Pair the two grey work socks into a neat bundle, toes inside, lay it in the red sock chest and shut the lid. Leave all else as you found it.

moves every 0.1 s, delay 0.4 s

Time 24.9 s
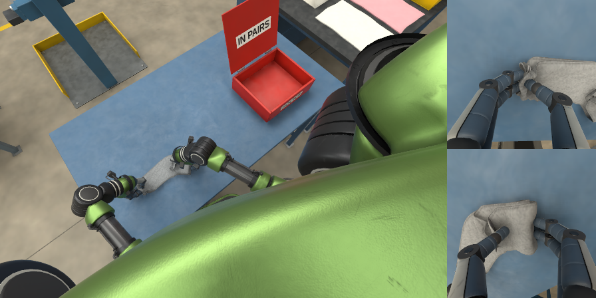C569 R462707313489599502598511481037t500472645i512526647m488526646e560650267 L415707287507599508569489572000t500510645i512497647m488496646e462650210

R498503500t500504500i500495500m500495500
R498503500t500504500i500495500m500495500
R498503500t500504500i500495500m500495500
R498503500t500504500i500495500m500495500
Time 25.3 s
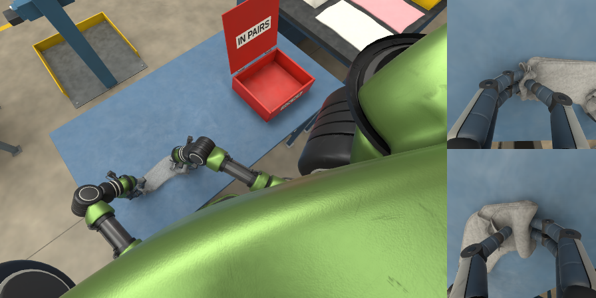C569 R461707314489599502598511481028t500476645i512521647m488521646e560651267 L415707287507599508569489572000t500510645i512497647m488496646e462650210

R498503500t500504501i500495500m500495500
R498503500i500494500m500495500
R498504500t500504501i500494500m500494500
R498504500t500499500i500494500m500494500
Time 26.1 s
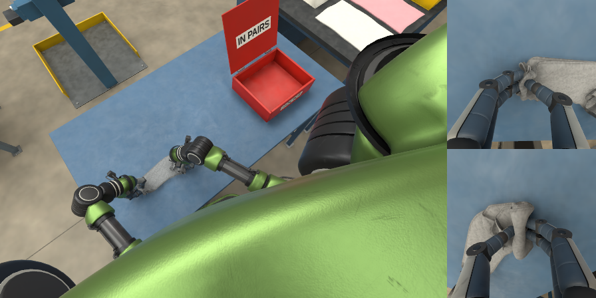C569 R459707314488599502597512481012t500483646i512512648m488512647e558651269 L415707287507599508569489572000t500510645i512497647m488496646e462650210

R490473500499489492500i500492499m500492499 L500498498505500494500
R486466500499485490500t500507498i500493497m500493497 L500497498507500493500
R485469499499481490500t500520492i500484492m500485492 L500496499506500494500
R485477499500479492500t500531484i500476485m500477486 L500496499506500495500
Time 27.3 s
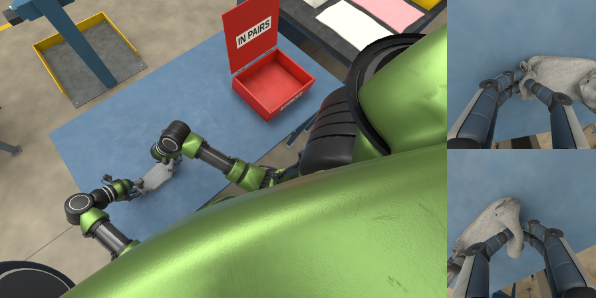C569 R451694314505600502598494520003t500483644i512502646m488503646e541652277 L415706286518597519567474570000t500510644i512497647m488496646e463650212

R481512489503476495500 L501498499503500497500
R481514489503477495500 L500499499503500497500
R483513490503480496500 L500499499503500498500
R486511492503483496500 L500499500502500498500
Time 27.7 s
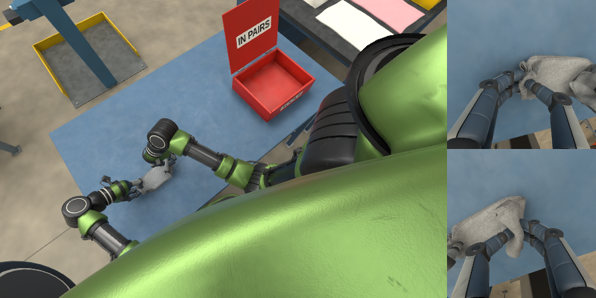C569 R444695312510599506588488547002t500483644i512502646m488503646e531651282 L416705286522595523565468569000t500510645i512497647m488496646e463650213

R491508494502488498500
L501499500501500499500
hold
hold
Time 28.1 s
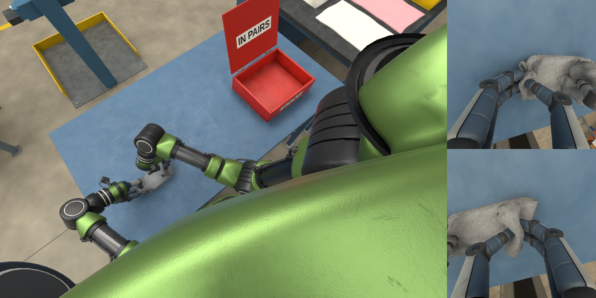C569 R439699309514598513573481565002t500484644i512502646m488503646e524649283 L415705286524593526564464567000t500510645i512497647m488496646e463650214

hold
hold
hold
hold
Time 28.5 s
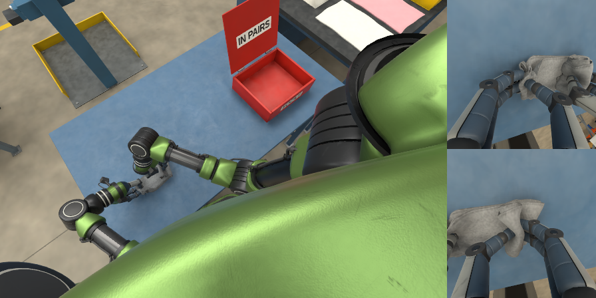C569 R437701308514598515568479571002t500484644i512502646m488503646e522649283 L415705286526593527564463567000t500510645i512497647m488496646e463650214

R502500500
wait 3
Ri500476485m500477486
Rt500521490i500487491m500487491
Rt500504498i500507498m500507498
Rt500491501i500522500m500521500
Rt500488502i500523500m500523501
Rt500486502i500521500m500522500
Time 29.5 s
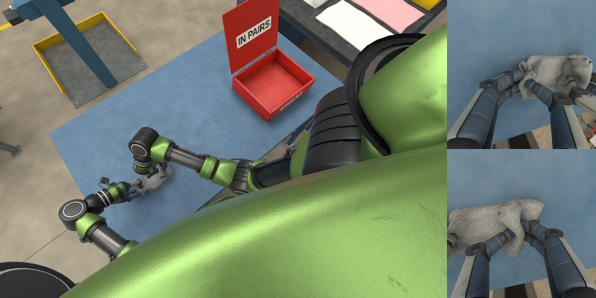C569 R437701308514598515568480571002t500484644i512503647m488503646e523649283 L415705286526593527564463567000t500510645i512497647m488496646e463650214

Rt500493501i500510500m500510500
Rt500498500i500502500m500502500
R501497499t500501500
R501489500498500502500
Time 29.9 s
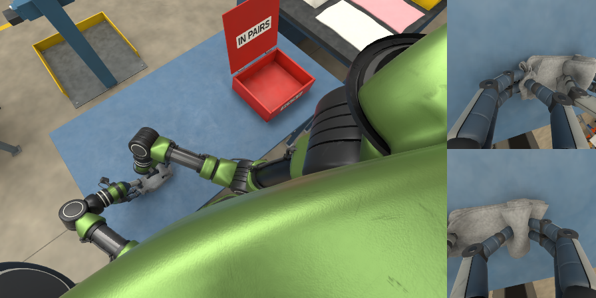C569 R437701308514598515568480571033t500474645i512524646m488524646e523649283 L415705286526593527564463567000t500510645i512497647m488496646e463650214

R502478501496500504500
R506466506493501507500m500499500
R512460514492501509500
R522465528494502510500
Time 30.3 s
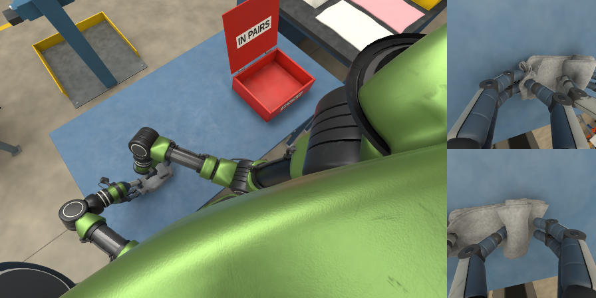C569 R437701308514598515568480571038t500472645i512527646m488527646e523649283 L415705286526593527564463567000t500510645i512497647m488496646e463650214

R532476541498502509500 L502498500499500501500
R539488550501503507500 L504491503497500504500
R542495553503503506500 L508482506493500507500
R542498555504504506500 L513472511488500511500
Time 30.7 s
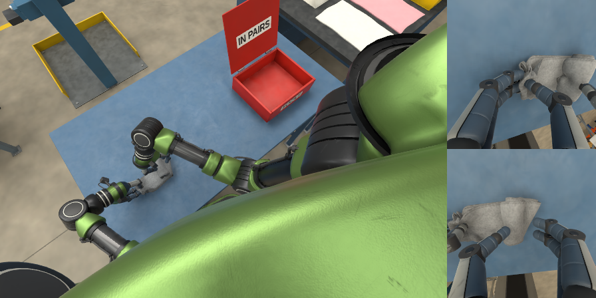C569 R439691310507599508569490571037t500473645i512527646m488526646e525649284 L415705286526593527564463567000t500510645i512497647m488496646e463650214

R543499555504504506500 L517466516485500514500
R543499555504504506500 L520467520483500516500
R543499556504503506500 L522473522483500517500
R542499556504503506500 L524480524482500518500
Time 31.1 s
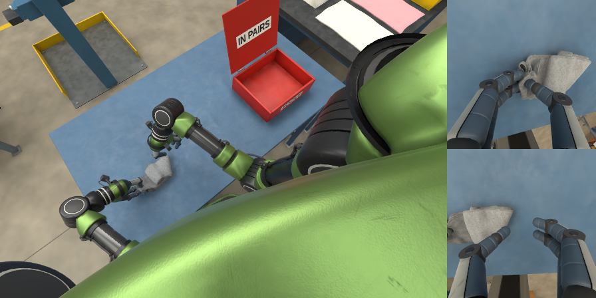C569 R451687327497600509572496569037t500473645i512527646m488526646e533651284 L417701287520596521566471569000t500510645i512497647m488496646e463650212

R541499555504503505500 L525485525482500518500
R538499550504503505500 L526490526482500518500
R533499543503503504500 L526495526483500518500
R523499529 L525501525482500518500
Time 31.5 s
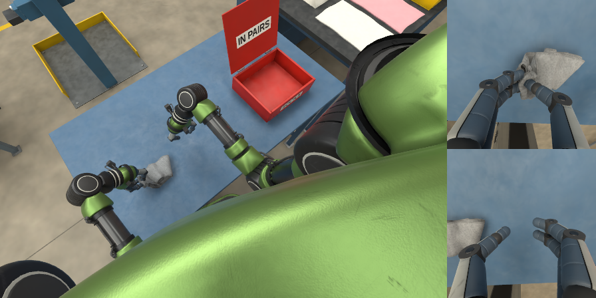C569 R464687345491599513575499566037t500473645i512527646m488526646e537651285 L423693293502600502569497572000t500510644i512497647m488496646e457650209

L525507525482500518500
R506500505501501500500 L524512523482499518500
L522516522483500517500
L519515518486500515500
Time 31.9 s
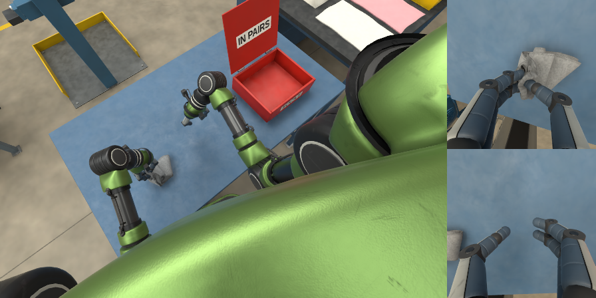C569 R474686359486598516577501564037t500473645i512527646m488526646e538651288 L430691301483597482567525570000t500510644i512497647m488496646e449652217

L515513514488500512500
L510508508
L506504504
R500499499 L503502501499500501500
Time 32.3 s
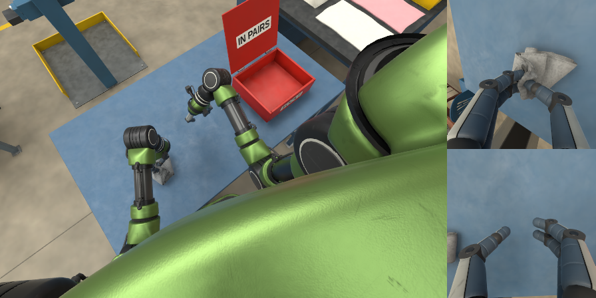C569 R476687361486598517578500563037t500473645i512527646m488526646e538651288 L435694307467588466561547564000t500510644i512497647m488496647e447652228

hold
L500500499
hold
hold
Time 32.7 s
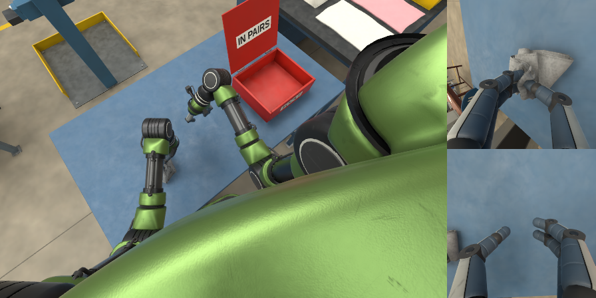C569 R476687361486598517578500563037t500473645i512527646m488526646e538651288 L438697310460582459556557559000t500509644i512497647m488496647e448651236

hold
R500499499
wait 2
Rt500496500i500504500m500504500 L501501500503500498500t500471482
Rt500488500i500512500m500513500 L502501501505500495500t500479488i500517489m500515490
R500499499t500480500i500520500m500521500 L503502502508500493500t500499498i500496497m500496498
Rt500474500i500526500m500526500 L504502503509500491500t500515501i500480499m500481500
Rt500472500i500528500m500528500 L508502507509500491500t500519502i500478500m500479500
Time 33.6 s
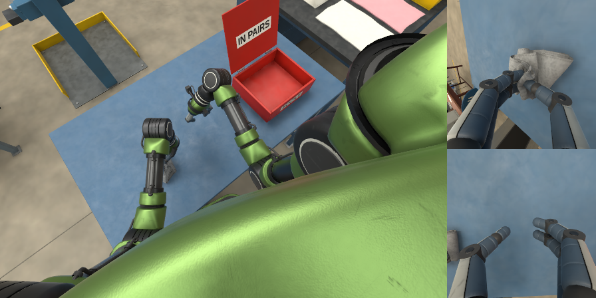C569 R476687361486598517578500563037t500473645i512527646m488526646e538651288 L438697310460582459556557559000t500509644i512497647m488496647e448651236

Rt500472500i500528500m500526500 L513502513509500491500t500521503i500478501m500478501
Rt500479500i500522500m500521500 L520503520510500491500t500509501i500490500m500490500
Rm500513499 L524501524512500489500t500502500i500497500m500497500
L523487523514500487500
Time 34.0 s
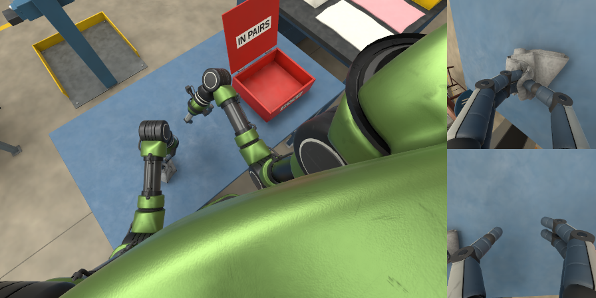C569 R476686361486598517578500563080t500451646i512548647m488548647e538651288 L440698311466588465560548563010t500515644i512488646m488487646e448652233

L516471516515500486500m500502500
L498462498515500488500
R499499497 L479462480514500491500
R493499488499500499500 L462473463512500495500
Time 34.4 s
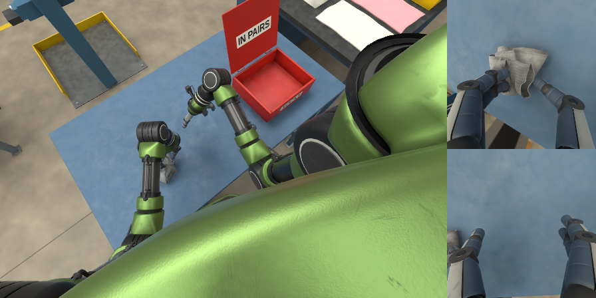C569 R476686361486598517578500563126t500426646i512574647m488573647e538651288 L446699317476594475565535568038t500528646i512473646m488472646e448652233

R485499477498500498500 L452485453510500498500
R476498464496500497500 L446494447509501500500
R469498455495500496500 L444499445508501501500
R464498448494500495500 L444500445507501501500
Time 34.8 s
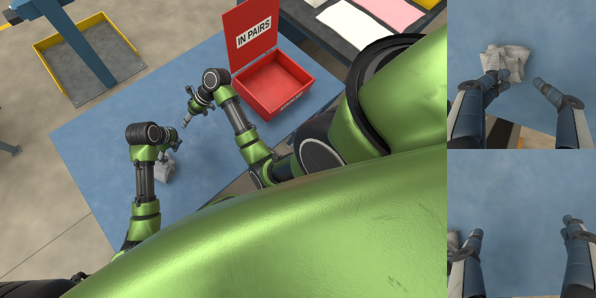C569 R476686361486598517578500563126t500425646i512574647m488574646e538651288 L446690318487599489568517571037t500528645i512474646m488474646e447652228

R462498444494500495500 L445500445507500502500
R461498442493500495500 L447500448507500502500
R461498441493500495500 L450500451507500502500
R460498440493500495500 L456501457506500502500
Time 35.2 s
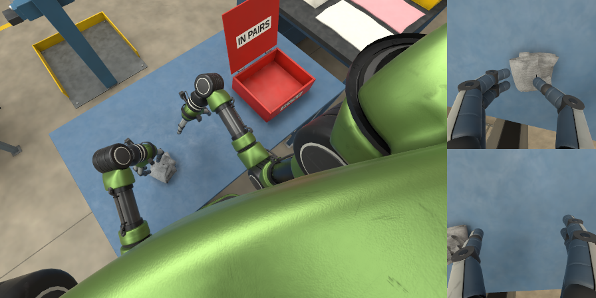C569 R470686352489598514578500563126t500425646i512574647m488574646e537651286 L431686304489599500569508572037t500528645i512474646m488474646e451651212

R460500441493500496500 L463501464504500502500
R461503443495500497500 L476501475
R463507447496500498500 L487500486501500501500
R469509455
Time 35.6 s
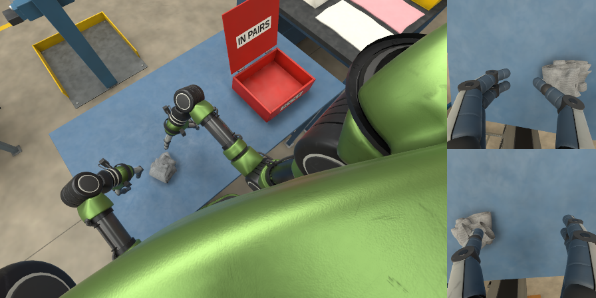C569 R456686333496600506578500563126t500425646i512574647m488574646e534651285 L412686287488599509569501573037t500528645i512474646m488474646e464649207

R475510464
R484507477
hold
hold
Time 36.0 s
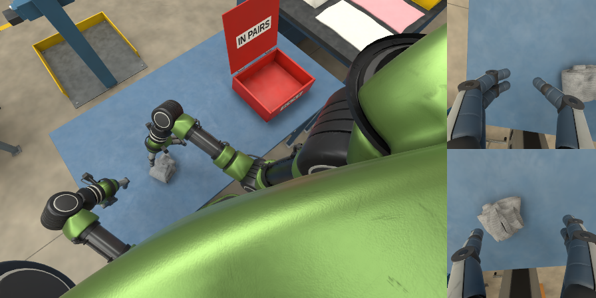C569 R444687315500600501578499563126t500425646i512574647m488574646e530650284 L404686280487598512569500573037t500528645i512474646m488474646e467649209

hold
hold
hold
hold
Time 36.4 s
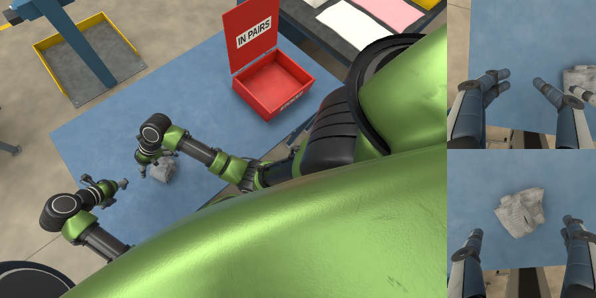C569 R439689308500600500578500563126t500425646i512574647m488574646e529650283 L404686279487598512569500573037t500528645i512474646m488474646e467649209

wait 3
R501512500
R501525501
R501538501
R500543502
R500540502
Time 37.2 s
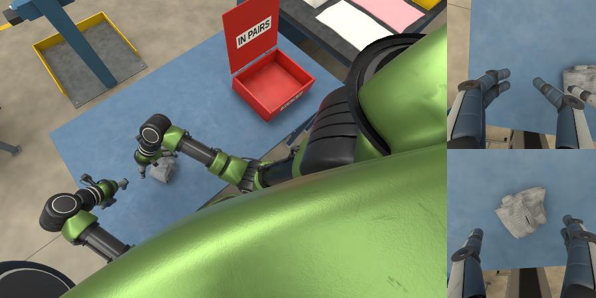C569 R438690308500600500578500563126t500425646i512574647m488574646e529650283 L404686279487598512569500573037t500528645i512474646m488474646e467649209

R500533502
R500522501
hold
hold
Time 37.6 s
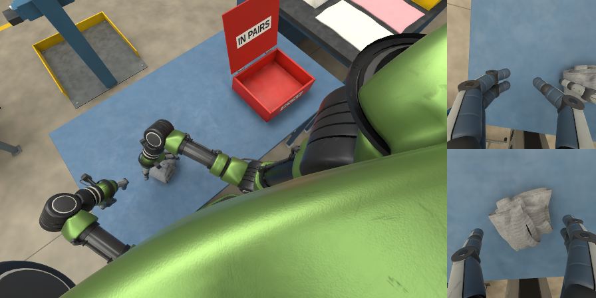C569 R438702309500600500578500563126t500425646i512574647m488574646e530650283 L404686279487598512569500573037t500528645i512474646m488474646e467649209

hold
hold
hold
Rt500508500i500491500m500491501
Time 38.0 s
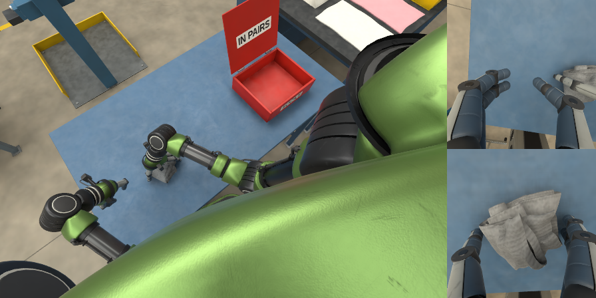C569 R438708309500600500578500563126t500425646i512574647m488574646e530650283 L404686279487598512569500573037t500528645i512474646m488474646e467649209

Rt500512500i500488500m500487501
Rm500488500
Rt500510499i500490499m500490499
Rt500510499i500490499m500490499
Rt500511500i500489500m500489500
Rt500511500i500488500m500488500
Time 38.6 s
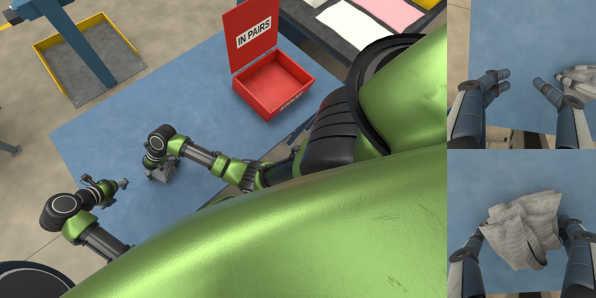C569 R438708309500600500578500563114t500434646i512565647m488564647e530650283 L404686279487598512569500573037t500528645i512474646m488474646e467649209

Rt500512500i500488500m500487500
Rt500511500i500488500m500488500
Rt500512500i500488500m500488500
Rt500512500i500488500m500488500
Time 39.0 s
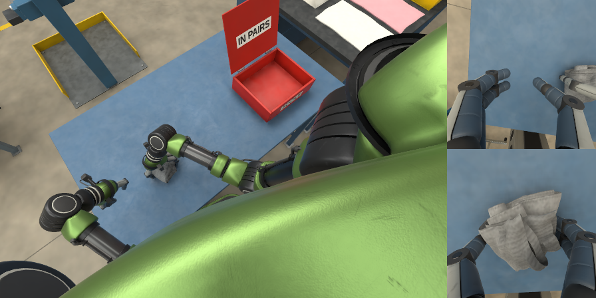C569 R438708309500600500578500563091t500446646i512554647m488553646e530650283 L404686279487598512569500573037t500528645i512474646m488474646e467649209

Rt500512500i500488500m500488500
Rt500512500i500488500m500488500
Rt500512500i500488500m500488500
Rt500513500i500488500m500488500
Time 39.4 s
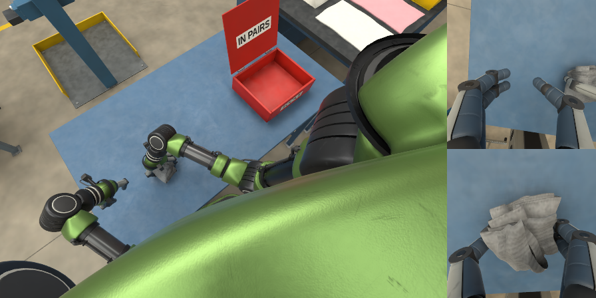C569 R438708309500600500578500563065t500459646i512541647m488540646e530650283 L404686279487598512569500573037t500528645i512474646m488474646e467649209

Rt500506500i500495500m500496500
Rt500514495i500490497m500490497
Rt500525489i500480493m500481493
Rt500532484i500474490m500474490
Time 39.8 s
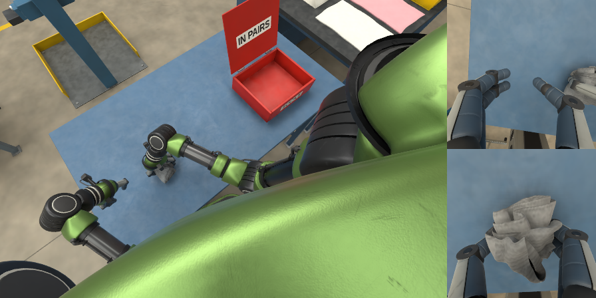C569 R438708309500600500578500563039t500471646i512528647m488527647e530650283 L404686279487598512569500573037t500528645i512474646m488474646e467649209

hold
Rt500521490i500482493m500482493
Rt500518492i500484495m500484495 L501499499
Rt500516493i500486495m500486495
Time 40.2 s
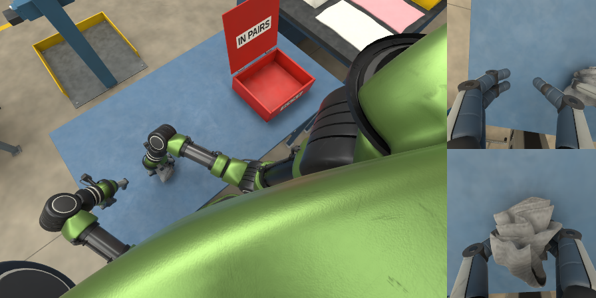C569 R438708309500600500578500563018t500483643i512519645m488518645e530650283 L404686279487598512569500573037t500528645i512474646m488474646e467649209

Rt500515494i500487496m500487496
Rt500513495i500488496m500489496
Rt500512496i500490497m500490497
Rt500510496i500491497m500491497
Rt500509497i500492498m500492498
Rt500508498i500493498m500493498
Rt500507498m500494498
Rt500506498i500494498m500494498
Rt500505499i500495499m500495499
Rt500503499i500496499m500496499
Rt500503500i500497500m500497500
Rt500502500m500497500
Rt500501500i500498500m500498500
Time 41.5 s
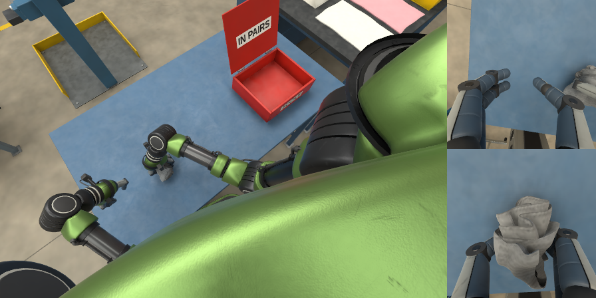C569 R438708309500600500578500563017t500484645i512518647m488517646e530650283 L404686279487598512569500573037t500528645i512474646m488474646e467649209

hold
Rt500501500m500498499
Rt500501500i500498499
Rm500499500
R501496499t500500501i500499500
R501489499
R501480499
R501470499
R500463499t500502499
R501461499
R501468500
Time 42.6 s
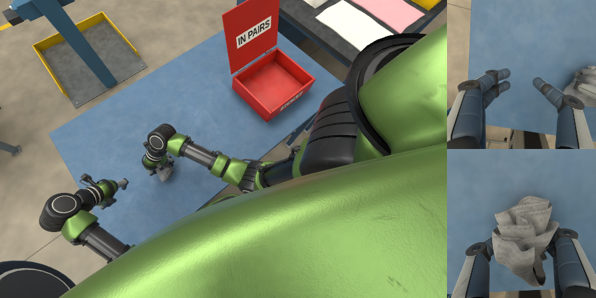C569 R438706309500600500578500563020t500481646i512519647m488518647e530650283 L404686279487598512569500573037t500528645i512474646m488474646e467649209

R501479500
hold
hold
hold
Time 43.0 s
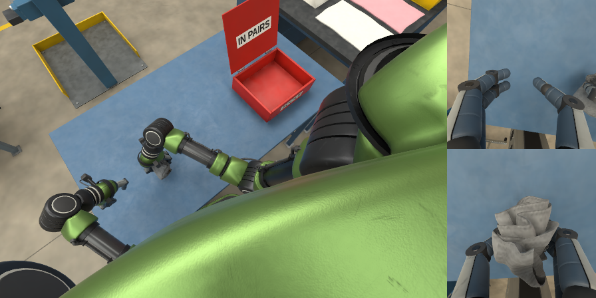C569 R438695309500600500578500563020t500481646i512519647m488518647e529650283 L404686279487598512569500573037t500528645i512474646m488474646e467649209

hold
R511498508500504500500
R522496517500508500500
R536494528500514500500
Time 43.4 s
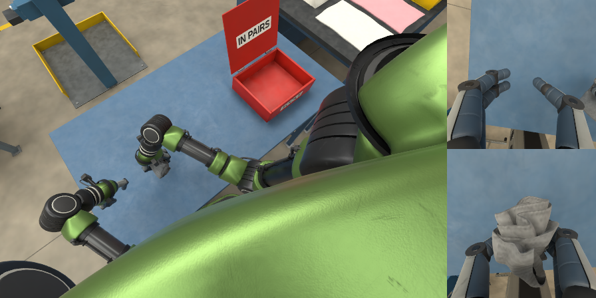C569 R438692309500600500578500563020t500481646i512519647m488518647e529650283 L404686279487598512569500573037t500528645i512474646m488474646e467649209

R546492536500518500500
R553490541500521500500
R556490544501522500500
R557490545501522500500
R558490545501523499500
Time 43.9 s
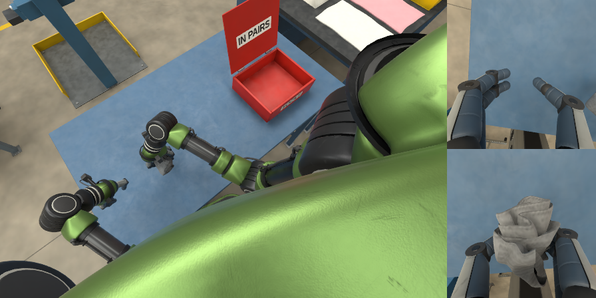C569 R443691313500600500582500558020t500481646i512519647m488518647e532651283 L404686279487598512569500573037t500528645i512474646m488474646e467649209

R558490546500523499500
R558489546500523499500
R558490546501523499500
R558489546501523499500
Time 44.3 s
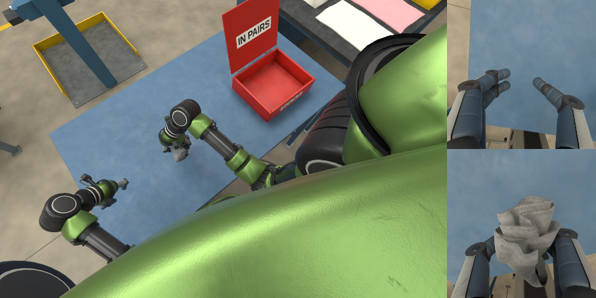C569 R459688326499600500593501538020t500481646i512519647m488518647e541652279 L404686279487598512569500573037t500528645i512474646m488474646e467649209

R558490546501523499500
R558489546501523499500
R558490546501523499500
R558490546500523499500
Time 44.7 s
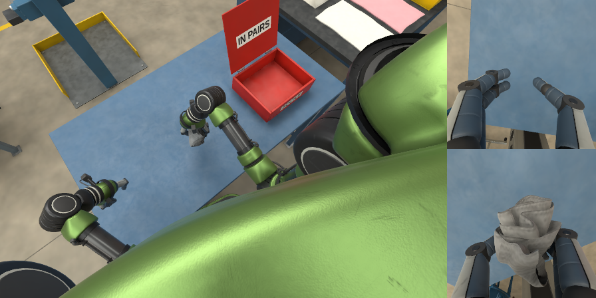C569 R479685343499600500599501511020t500481646i512519647m488518647e545652276 L404686279487598512569500573037t500528645i512474646m488474646e467649209

R558490546500523499500
R558490546500523499500
R557490547501523499500
R557491548501523499500
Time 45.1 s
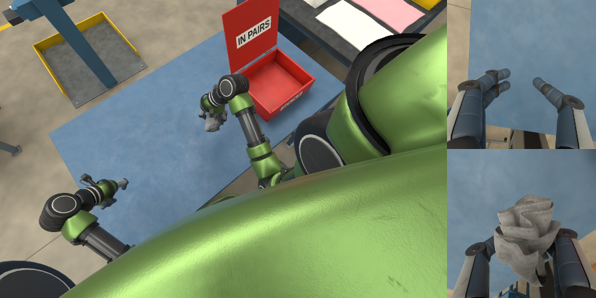C569 R495682355499600500599501489020t500481646i512519647m488518647e544652277 L404686279487598512569500573037t500528645i512474646m488474646e467649209

R557492548501521499500
R557494548501519499500
R557495548501518500500
R556496548500518500500
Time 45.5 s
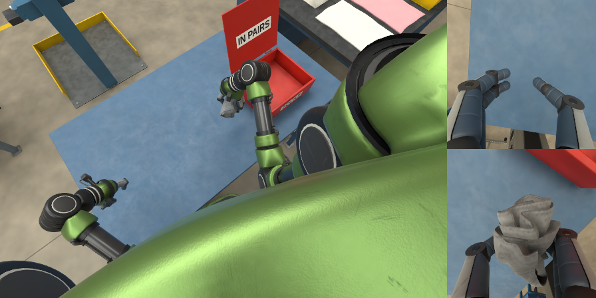C569 R512679370500600500594500465020t500481646i512518647m488518647e544652283 L404686279487598512569500573037t500528645i512474646m488474646e467649209

R556497549500517500500
R555499549500517499500
R554505548501518499500
R552514545501519499500
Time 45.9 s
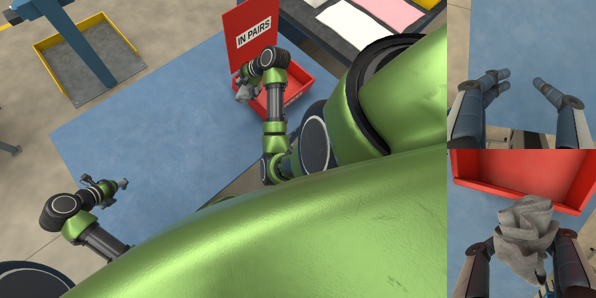C569 R532677387499600500583500444019t500482645i512518647m488518647e546650297 L404686279487598512569500573037t500528645i512474646m488474646e467649209

R543531537501515499500
R533546528
R520556516
R510557508
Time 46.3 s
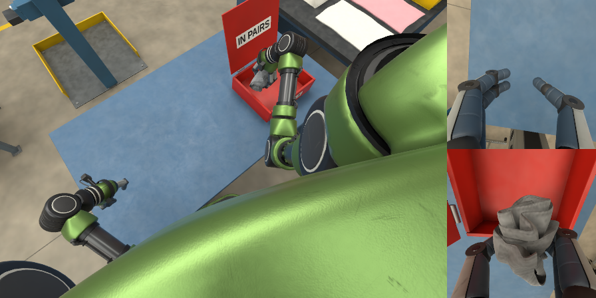C569 R547678400499600499573500431019t500482645i512518647m488518647e549647306 L404686279487598512569500573037t500528645i512474646m488474646e467649209

R503550502
R500539499
R499524498
R499512498
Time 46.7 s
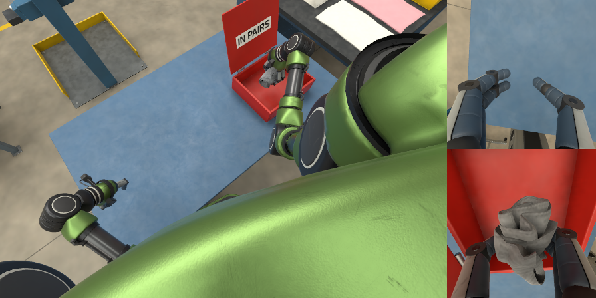C569 R559689410500600499563500422019t500482645i512518647m488517647e553644313 L404686279487598512569500573037t500528645i512474646m488474646e467649209

hold
hold
hold
hold
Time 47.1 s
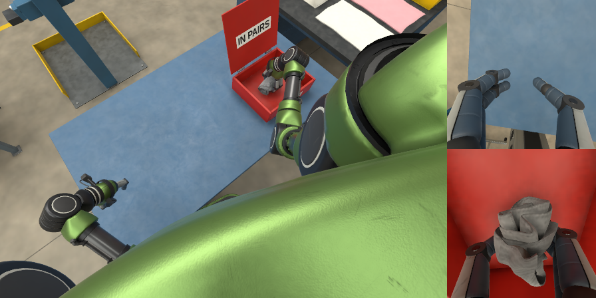C569 R560703411500600500563500422019t500482645i512518647m488517647e553644313 L404686279487598512569500573037t500528645i512474646m488474646e467649209

hold
hold
R499500498
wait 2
R499499499
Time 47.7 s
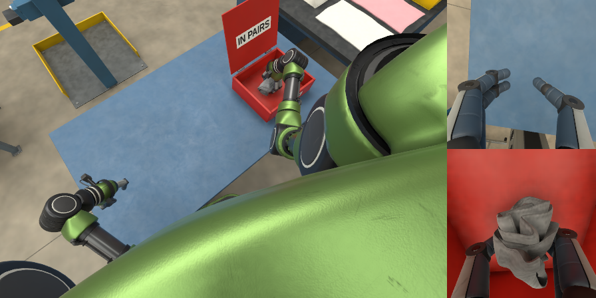C569 R560704411500600500563500422019t500482645i512518647m488517647e553644313 L404686279487598512569500573037t500528645i512474646m488474646e467649209

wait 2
Rt500496501i500503501m500503501
Rt500478504i500522503m500522503
Rt500458502i500542501m500543501
Rt500456499m500542499
Rt500459494i500540494m500541494
Rt500470492i500521495
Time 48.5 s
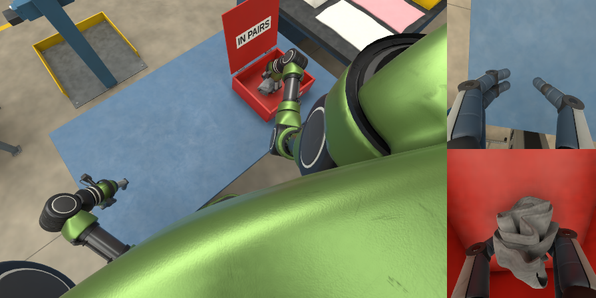C569 R559704411500600500563500422019t500482645i512518647m488518647e553644313 L404686279487598512569500573037t500528645i512474646m488474646e467649209

Ri500510498m500510498
Rt500499500m500499500
Rt500508503i500498501m500496502
Rt500510504
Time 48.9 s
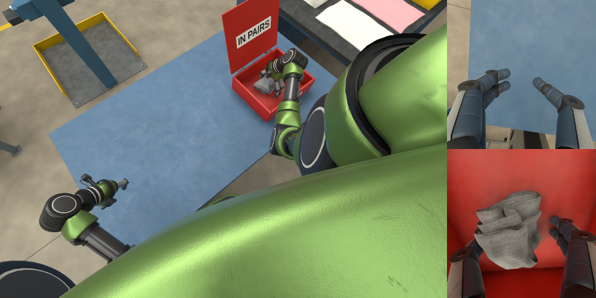C569 R559704411500600500563500422105t500438647i512559649m488560648e553644313 L404686279487598512569500573037t500528645i512474646m488474646e467649209

hold
hold
hold
hold
